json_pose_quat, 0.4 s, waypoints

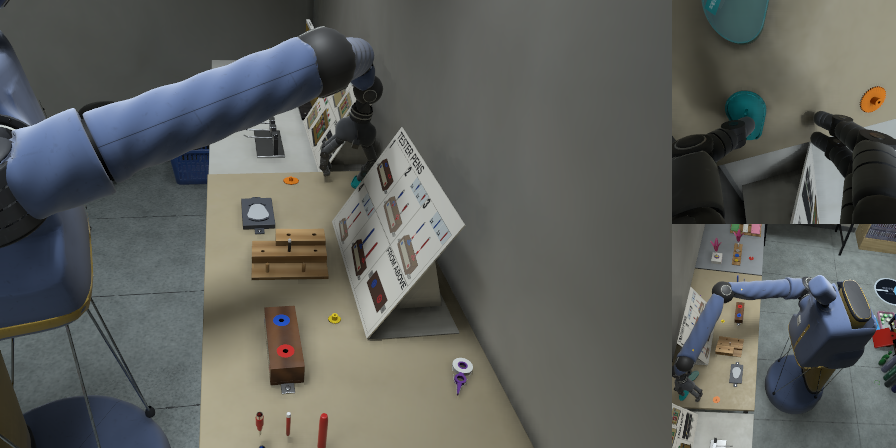R 854 257 33, -10 17 -98, -88 44 16, 76, tips 0 -50 177, 15 48 178, -15 48 178. Base. Camera 254 -1064 797, 34 77 -55, 93 -36 7
{"arm": {"position": [0.854, 0.257, 0.033], "rotation": [0.004, -0.521, 0.847, 0.099], "gripper": 0.076, "thumb": [0.000, -0.050, 0.177], "index": [0.015, 0.048, 0.178], "middle": [-0.015, 0.048, 0.178]}, "base": [0.000, 0.000, 0.000]}

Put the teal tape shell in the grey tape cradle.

{"arm": {"position": [0.851, 0.258, 0.042], "rotation": [-0.002, -0.521, 0.847, 0.105], "gripper": 0.075, "thumb": [0.000, -0.049, 0.177]}}
